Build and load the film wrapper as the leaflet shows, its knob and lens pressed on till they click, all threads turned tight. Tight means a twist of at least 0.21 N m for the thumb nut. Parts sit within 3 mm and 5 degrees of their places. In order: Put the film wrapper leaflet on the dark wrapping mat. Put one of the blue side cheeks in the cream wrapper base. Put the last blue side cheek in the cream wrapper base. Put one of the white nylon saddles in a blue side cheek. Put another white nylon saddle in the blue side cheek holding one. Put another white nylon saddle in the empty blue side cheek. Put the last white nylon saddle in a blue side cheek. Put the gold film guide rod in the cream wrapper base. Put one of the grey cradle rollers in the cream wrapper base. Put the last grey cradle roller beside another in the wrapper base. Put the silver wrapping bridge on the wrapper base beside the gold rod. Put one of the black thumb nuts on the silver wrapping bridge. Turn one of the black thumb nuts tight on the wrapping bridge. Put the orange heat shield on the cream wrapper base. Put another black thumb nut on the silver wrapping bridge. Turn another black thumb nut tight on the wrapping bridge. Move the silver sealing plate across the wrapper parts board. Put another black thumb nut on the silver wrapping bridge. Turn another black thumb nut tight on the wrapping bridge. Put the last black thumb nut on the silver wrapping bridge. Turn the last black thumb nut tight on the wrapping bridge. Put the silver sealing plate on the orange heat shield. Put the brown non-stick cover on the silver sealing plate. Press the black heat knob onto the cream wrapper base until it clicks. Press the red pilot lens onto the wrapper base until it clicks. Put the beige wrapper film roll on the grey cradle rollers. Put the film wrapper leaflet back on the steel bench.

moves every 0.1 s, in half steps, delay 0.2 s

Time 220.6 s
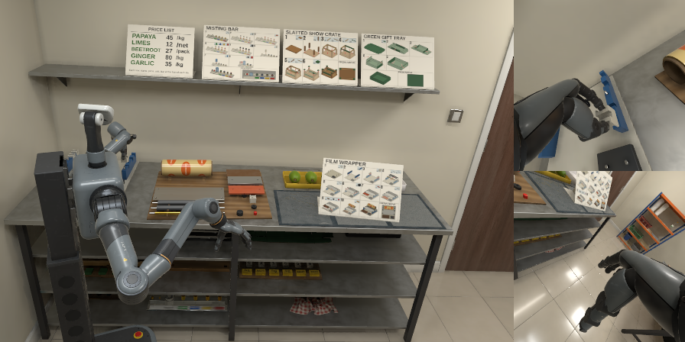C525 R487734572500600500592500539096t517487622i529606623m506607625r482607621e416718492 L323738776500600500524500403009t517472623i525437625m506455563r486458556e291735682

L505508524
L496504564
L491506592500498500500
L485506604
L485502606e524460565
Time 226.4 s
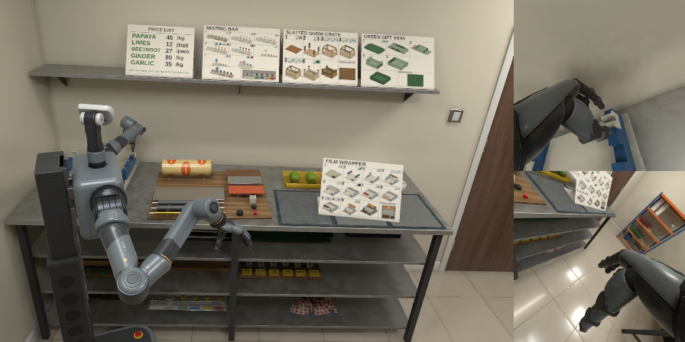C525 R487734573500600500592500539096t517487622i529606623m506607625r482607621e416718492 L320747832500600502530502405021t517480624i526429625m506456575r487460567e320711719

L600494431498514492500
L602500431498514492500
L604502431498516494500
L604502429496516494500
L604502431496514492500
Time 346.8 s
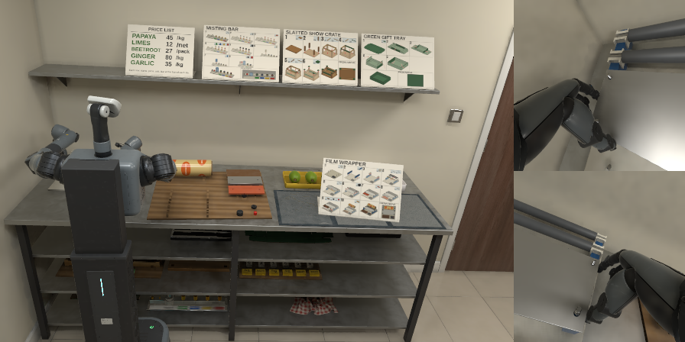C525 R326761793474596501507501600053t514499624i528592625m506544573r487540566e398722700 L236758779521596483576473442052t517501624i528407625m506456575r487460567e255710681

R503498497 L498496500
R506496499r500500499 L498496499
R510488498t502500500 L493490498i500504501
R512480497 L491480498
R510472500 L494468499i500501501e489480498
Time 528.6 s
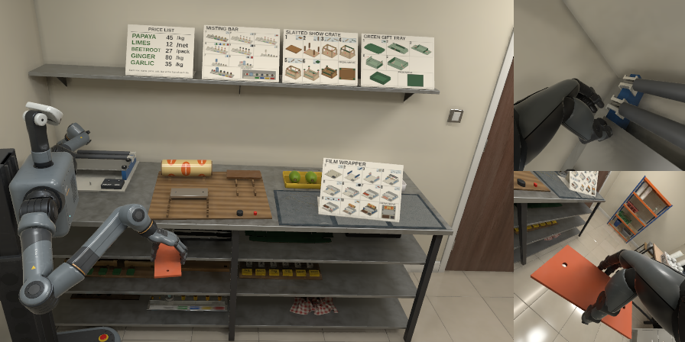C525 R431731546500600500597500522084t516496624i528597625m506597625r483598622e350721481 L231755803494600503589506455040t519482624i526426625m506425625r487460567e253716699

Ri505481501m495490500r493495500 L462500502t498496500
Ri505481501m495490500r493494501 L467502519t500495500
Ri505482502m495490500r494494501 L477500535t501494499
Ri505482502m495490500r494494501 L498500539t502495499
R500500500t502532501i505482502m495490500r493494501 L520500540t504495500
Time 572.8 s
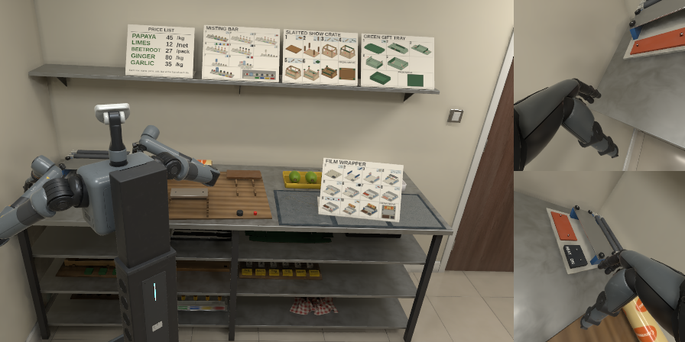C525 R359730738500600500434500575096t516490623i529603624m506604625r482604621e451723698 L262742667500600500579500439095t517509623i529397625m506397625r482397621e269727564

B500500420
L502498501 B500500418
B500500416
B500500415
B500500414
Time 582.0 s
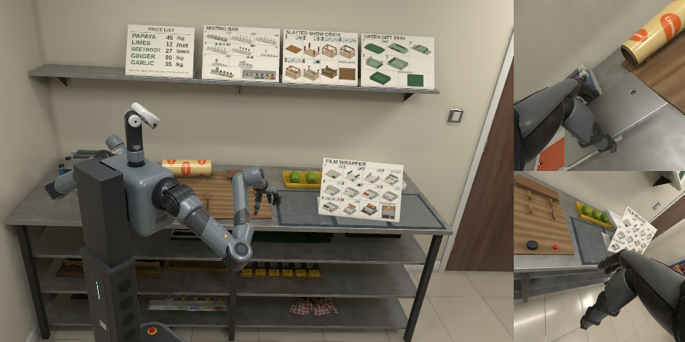C525 R519730644500600500563500577096t516490623i529603624m506604625r482604621e494723543 L330746749500600500508500400084t517503624i528403625m506402624r483402621e288725651

L376494509e492488471
L376494509502500501500
L374494508
L377494507
L377496507499502502500
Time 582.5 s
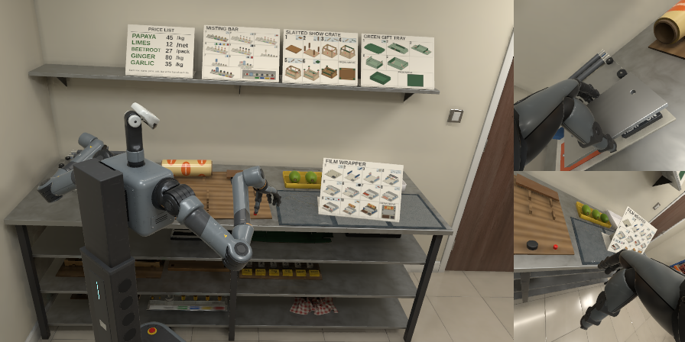C525 R519730644500600500563500577096t516490623i529603624m506604625r482604621e494723543 L296746752501600500508500400084t517503624i528403625m506402624r483402621e286723642

L381504508
L393516508502500501500
L423538506
L454558502
R502502497 L483564501
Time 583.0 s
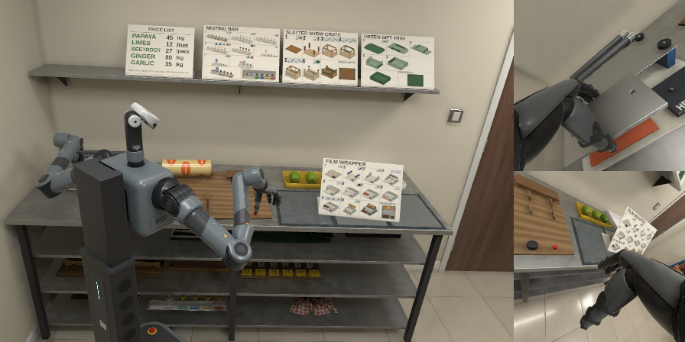C525 R519730644500600501563500577096t516490623i529603624m506604625r482604621e494723543 L264749754501600500507500400084t516503624i528403625m506402624r483402621e284719645

L497560501
L504546500
L506530499e504506498
L503512499e499500497
Le497498501
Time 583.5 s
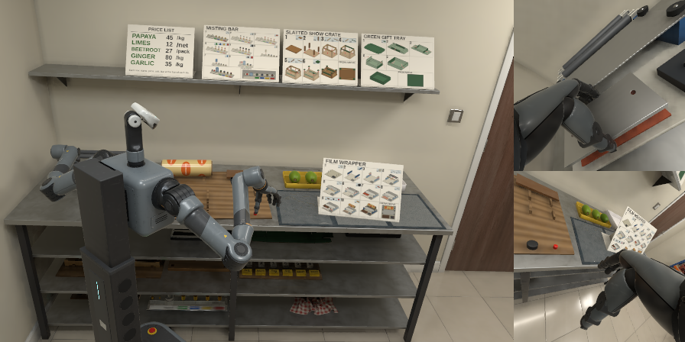C525 R519730643500600501563500577096t516490623i529603624m506604625r482604621e493723543 L260765755500600500507500400084t516503624i528403625m506402624r483402621e287724646

L502496501
hold
hold
E506500
E526500
E556500
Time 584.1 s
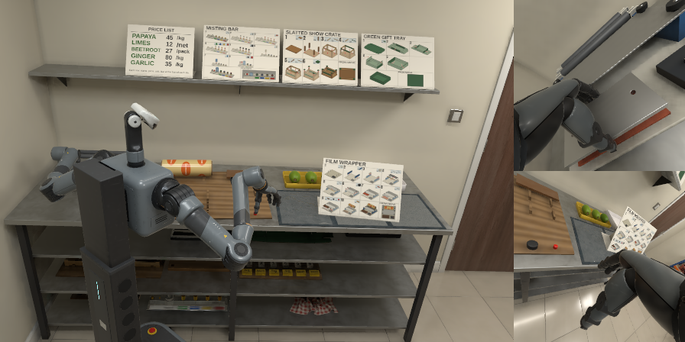C525 R519730643500600501563500577096t516490623i529603624m506604625r482604621e494723543 L260767755500600500507500400084t516503624i528403625m506402624r483402621e287724645

Lt503463498i499521501r500507501 E589500
E618500
E639500
E650500
E651500
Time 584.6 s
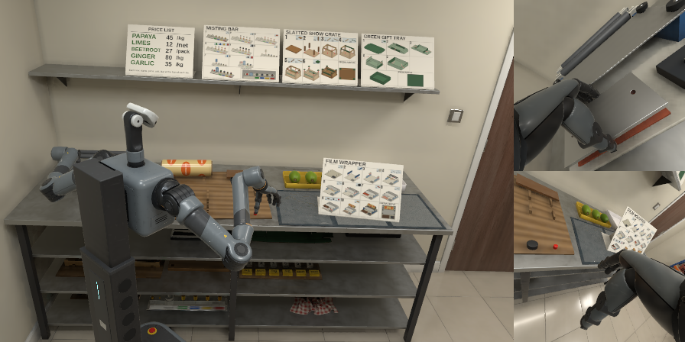C525 R519730643500600500563500577096t516490623i529603624m506604625r482604621e493723543 L260767755500600500507500400084t517503623i528403625m506402625r483402621e287724645

R502500499 E640500
E619500
E589500
E554500
hold
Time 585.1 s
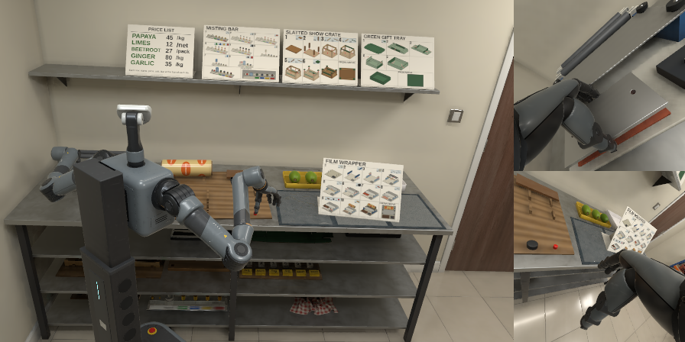C525 R519730643500600500563500577096t516490623i529603624m506604625r482604621e494723543 L260767755500600500507500400084t517503623i528403625m506403625r483403621e287724645

R502500500 L500494500
hold
hold
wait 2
L502502499498502499500
L503508497498504499500
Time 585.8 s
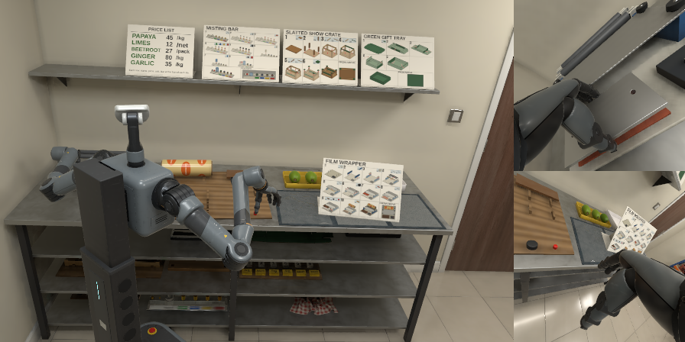C525 R519730644500600500563500577096t516490623i529603624m506604625r482604621e494723543 L260767755500600500507500400084t517503623i528403625m506403625r483403621e287724645

hold
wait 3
L500496500
hold
hold
hold
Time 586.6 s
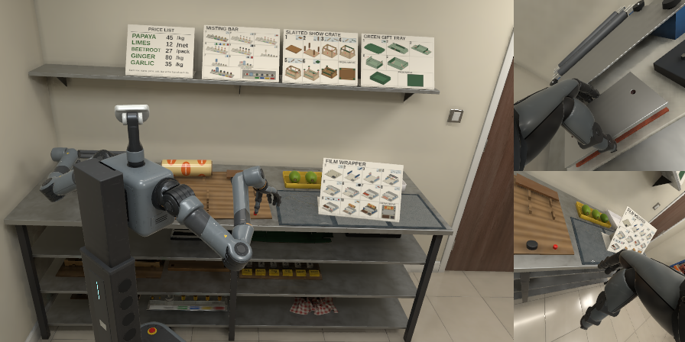C525 R519730644500600500563500577096t516490623i529603624m506604625r482604621e494723543 L260768754500600500505500400084t517503623i528403625m506403625r483403621e287724645

hold
Lt501463499i499521501m500511500r500506501
L502494499
L502494499499500498500
hold
L501494498500500500500
Li499521501r499506501
L501498498i499521501r499506501
L502504499i499521501r499505501
L502508499500498500500i499521501r499505501
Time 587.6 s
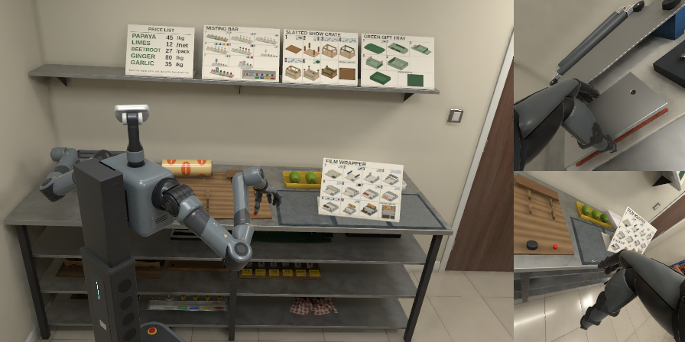C525 R519730644500600500563500577096t516490623i529603624m506604625r482604621e494723543 L260768754501600499505499400084t516503623i528403625m506402625r483402621e287724645

L500508500i499521501r499505501
L500504500i499521501r499505501
L502500501t503463499i499521501r499505501
Li499521502r499505500
R501500498 Li499521502r499504500
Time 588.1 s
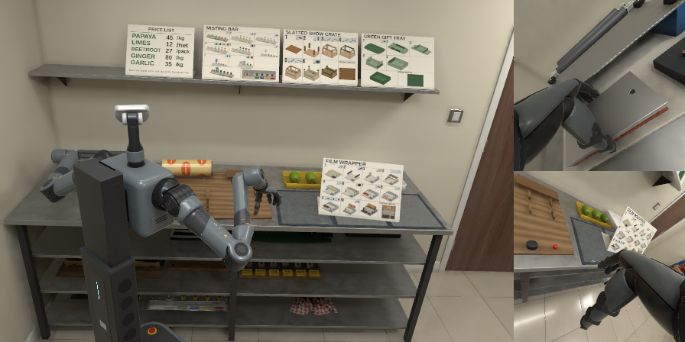C525 R519730644500600500563500577096t516490623i529603624m506604625r482604621e494723543 L260771754501600499506499400084t516503623i528403625m506402625r483402622e287725645

Li499521501r499504500
L502498501i499521501r499506501
L502502499
L502504499i499521501r499506501
Li499521501r499505501
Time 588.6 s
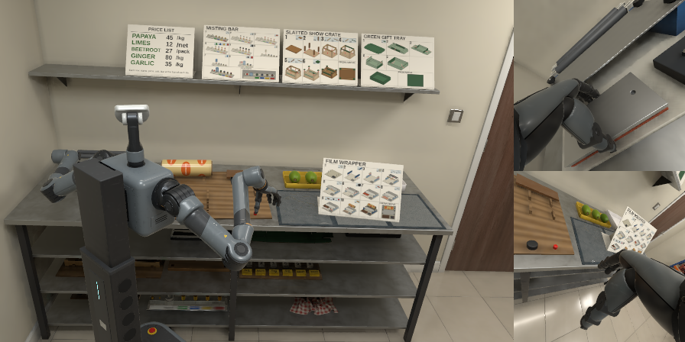C525 R519730644500600500563500577096t516490623i529603624m506604625r482604621e494723543 L260771754501600499506499400084t516503623i528403625m506402625r483402621e287725645

Li499521501r499505501
Li499521501r499505501
Li499521501r499505501
L502500499t501481501i500510501m500506500r500503500
Lt500501500i500500501m500501500r500501500
Li500499500m500499500r500499500
Lt500502500i500499500m500499500r500498500
Lt500501500i500499500m500498500r500497500
R500500500 L499500498500500500500i500498500m500497500r500497500
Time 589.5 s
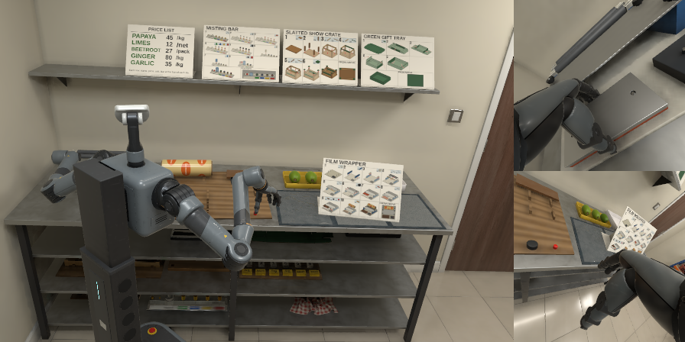C525 R519730643500600501563500577096t516490623i529603624m506604625r482604621e494723543 L261772754501600500506500400088t516506623i528401625m506401625r483401621e288725645

Lt501505499m500495500r500495500
Lt501504500i500497500m500496500r500498500
Lm500498500
hold
hold
hold
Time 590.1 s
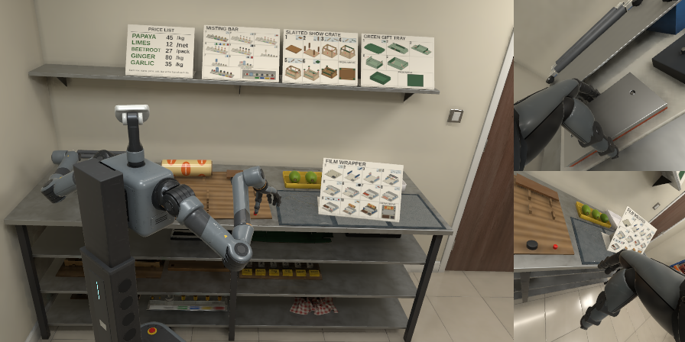C525 R519730643500600501563500577096t516490623i529603624m506604625r482604621e494723543 L261772754501600500506500400096t517511622i529396624m506396625r482396621e288725645

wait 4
L500482500t500502499i500498499m500498500r500497500
L500462500
L501436502m500497500
L506420502
L524404505500494500500m500497499
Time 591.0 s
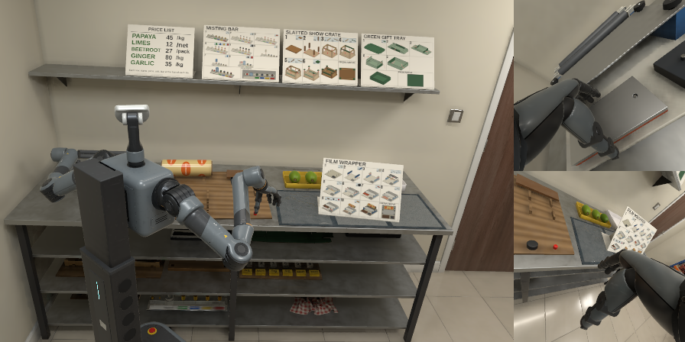C525 R519730644500600501563500577096t516490623i529603624m506604625r482604621e494723543 L260767754501600500506500400096t517512622i529395623m506395625r482394621e287724645

L546402507500486500500
L580430511502476501500m500500499
L606464515502468501500m500501500
L616484517502464501500
L613490519502466501500
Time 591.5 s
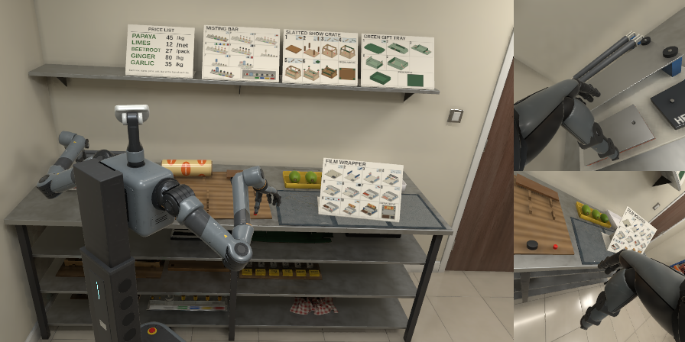C525 R519730643500600501563500577096t516490623i529603624m506604625r482604621e494723543 L273745756500600501519501402096t517512622i529394623m506393624r482393621e284720645

L596494514502470501500
L578496510500476500500
L556496508500482500500e502496530
R500500500 L536496506500490500500
L516500503500496500500
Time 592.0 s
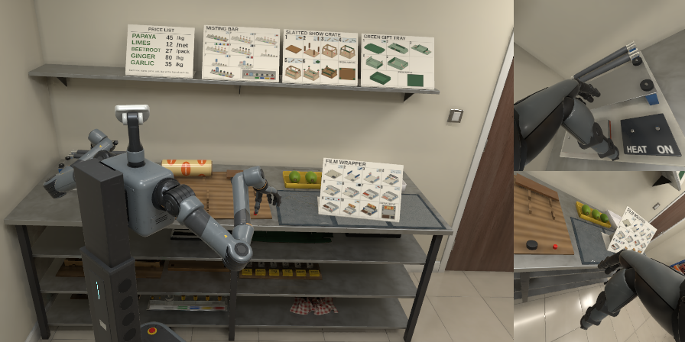C525 R519730643500600500563500577096t516490623i529603624m506604625r482604621e494723543 L300742759499600502546503411096t517512622i529394623m506394624r482393621e287723652

hold
hold
L500498500500500500500
hold
L500500500 B500500499
B500500493
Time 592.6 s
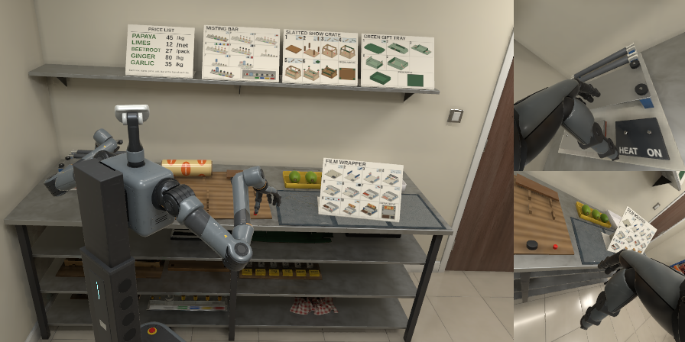C525 R519730644500600501563500577096t516490623i529603624m506604625r482604621e494723543 L303742760499600503549503413096t517512622i529394623m506394624r482393621e287723655

B500500483
B500500470
L502498499 B500500459
R503500497 L504498499 B500500450
B500500442
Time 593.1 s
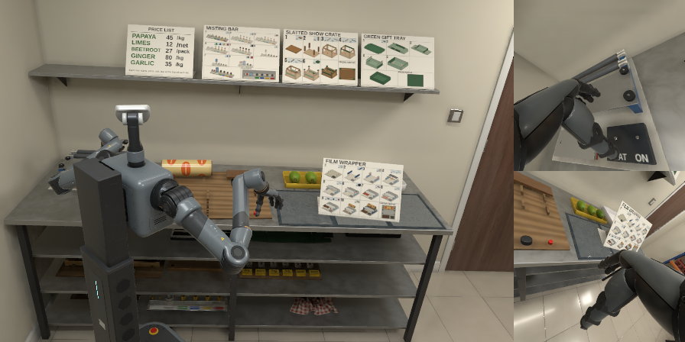C525 R521730636500600500568500574096t516490623i529603624m506604625r482604621e491723539 L312742765499600503544503410096t517512622i529394623m506394624r482393621e290723659

L502500500 B500500435
R498500498 L502500500 B500500429
B500500424
B500500421
B500500420
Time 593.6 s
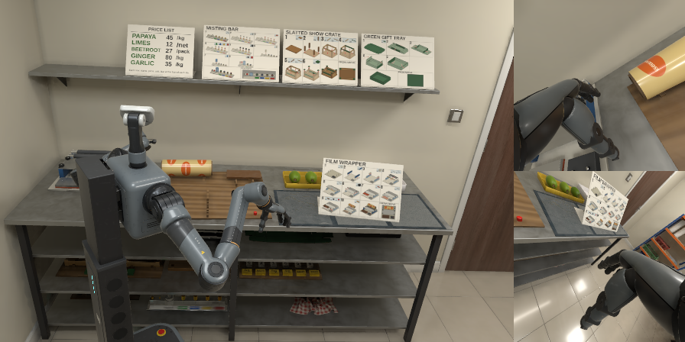C525 R527730601500600500583500556096t516490623i529603624m506604625r482604621e475723516 L354742776500600503521503402096t517512622i529394623m506394624r482393621e306723678

B500500421
R500500500 L500500500 B500500424
B500500428
B500500432
B500500439
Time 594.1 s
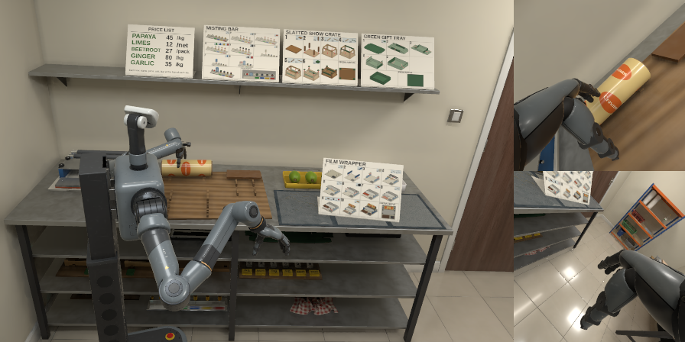C525 R522730560500600501596500529096t516490623i529603624m506604625r482604621e448723493 L408742777500600503492503400096t517512622i529394623m506394624r482393621e333723697

L498500501 B500500448
B500500458
R499500503 L496500502 B500500468
B500500479
R501498502 L498500501 B500500490
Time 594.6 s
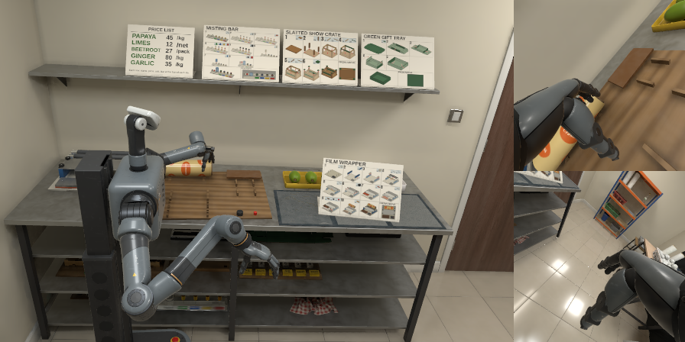C525 R512730532500600501600500509096t516490623i529603624m506604625r482604621e424723481 L444742768501600503472503404096t517512622i529394623m506394624r482393621e356723706

R502498503 L497500502 B506500498
B520500500
B535500500
B545500500
B546500500
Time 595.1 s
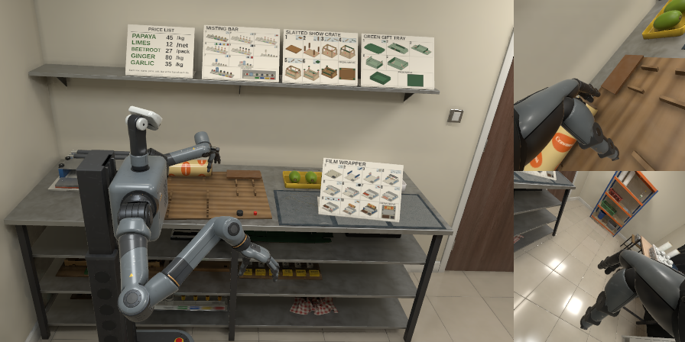C525 R514729530501600500600499506096t516490623i529603624m506604625r482604621e423723480 L452742767502600503469503405096t517512622i529394623m506394624r482393621e364723707

B539500500
B525500500
hold
hold
R492496498
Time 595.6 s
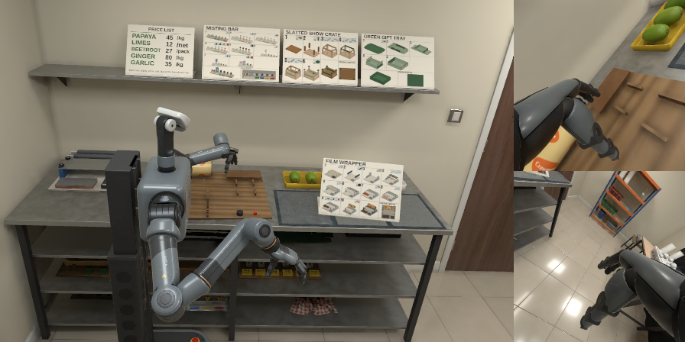C525 R536731531500600500600500506096t516490623i529603624m506604625r482604621e444723481 L474743769500600503469503405096t517512622i529394623m506394624r482393621e385723708

hold
hold
hold
hold
hold
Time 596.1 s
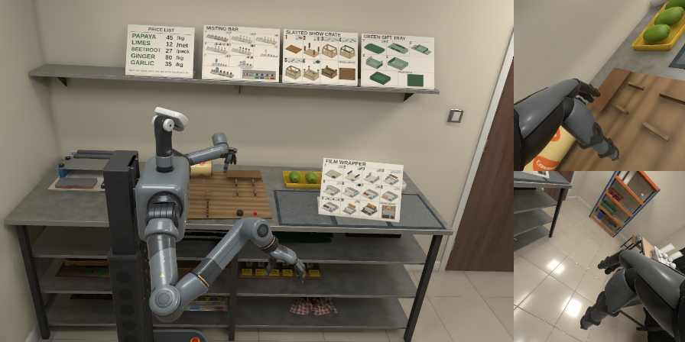C525 R535730531500600500600500506096t516490623i529603624m506604625r482604621e444723481 L473742769501600503469503405096t517512622i529394623m506394624r482393621e385723708

hold
hold
L509506515500496500500
L515512533500490500500
L524520556500484500500
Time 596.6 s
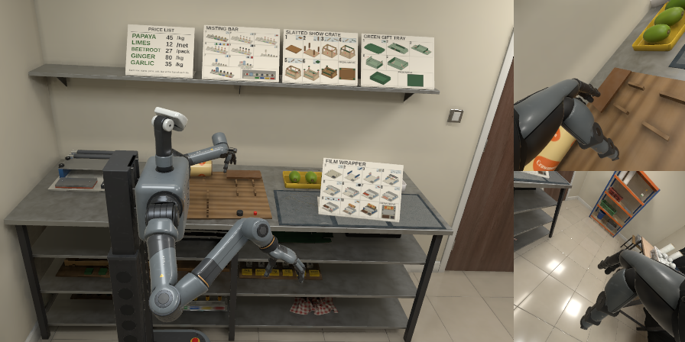C525 R535730531500600500600500506096t516490623i529603624m506604625r482604621e444723481 L473742769501600503470503405096t517512622i529394623m506394624r482393621e385723708

L532526574500480500500
L540530588500476500500
L545532595502474499500
L544534597502474499500e589478536
L543534596502474499500
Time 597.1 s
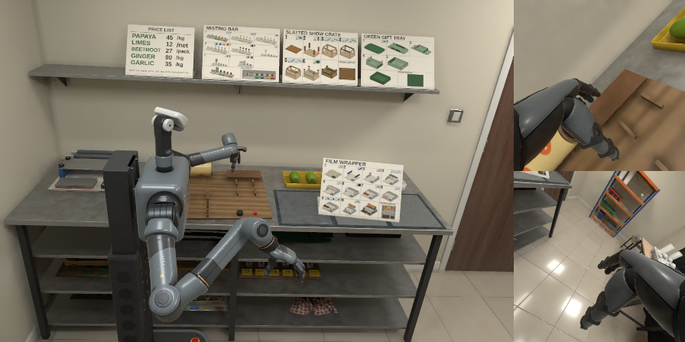C525 R535730531500600500600500506096t516490623i529603624m506604625r482604621e444723481 L481749787500600502487502401096t517512622i529394623m506394624r482393621e398721715

L537534585503476498500
L528534567504482500500
L516534539503490501500
L506528515
L501518502
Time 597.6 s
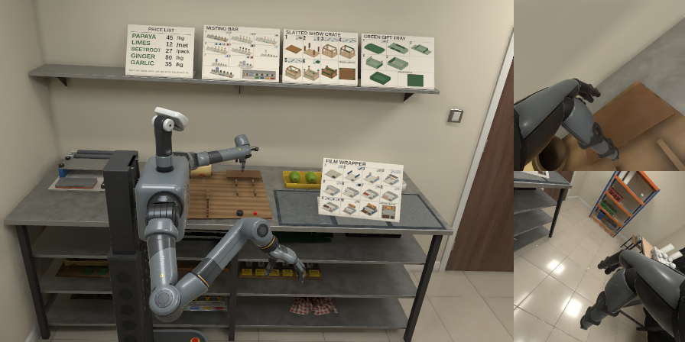C525 R535730531500600500600500506096t516490623i529603624m506604625r482604621e444723481 L491758809499600502507502400096t517512622i529394623m506394624r482393621e424717722

hold
hold
hold
hold
hold
